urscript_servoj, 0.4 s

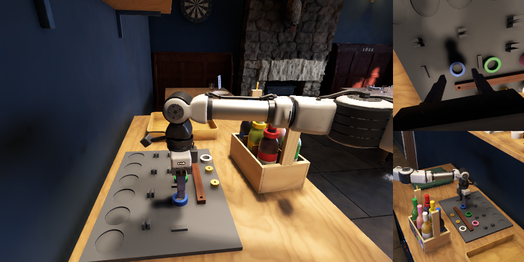R joints 63 89 -90 45 89 -89 -16, 768 -448 68, 0 0 -100, -4 -100 0, 60. Torso joints 683. Base. Camera 809 -4 427, -17 -90 -40, -98 18 2
servoj([1.0950, 1.5533, -1.5727, 0.7835, 1.5572, -1.5593, -0.2762])
rq_move(115)
set_torso([0.683])
set_base([0.000, 0.000, 0.0000])

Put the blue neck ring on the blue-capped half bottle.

servoj([1.0907, 1.5424, -1.5738, 0.7863, 1.5473, -1.5484, -0.2964])
